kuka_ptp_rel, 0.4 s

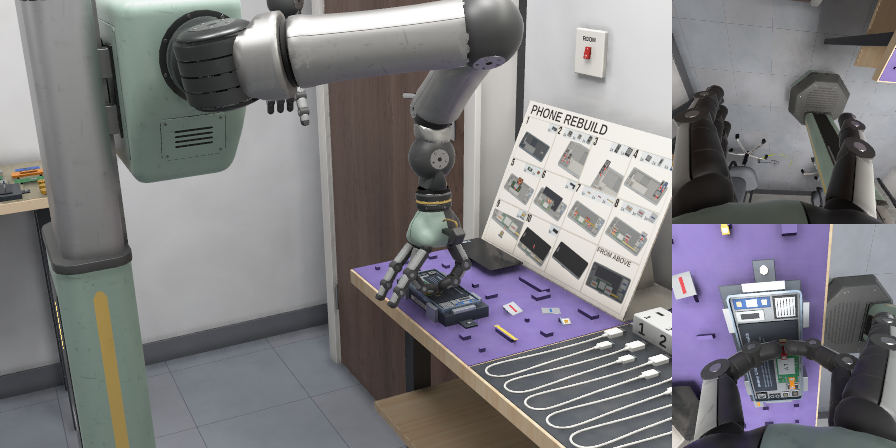R joints 99 30 -126 115 -65 -5 -9, 427 -192 33, -3 -12 -99, -100 0 3, 2, tips 0 -11 128, 23 96 135, 0 8 130, -23 96 134. L joints 149 67 -137 133 -83 21 -122, 379 349 255, 0 0 -100, 0 -100 0, 126, tips 0 76 145, 23 -74 147, 0 -74 147, -23 -74 147. Torso joints 708. Base. Camera -225 -1324 632, 36 87 -34, 92 -40 -4

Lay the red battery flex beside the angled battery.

R: PTP_REL {A1 -0.30, A2 0.02, A3 -0.14, A4 -0.27, A5 0.19, A6 -0.23, A7 -0.25}
R: GRIP(0.8)
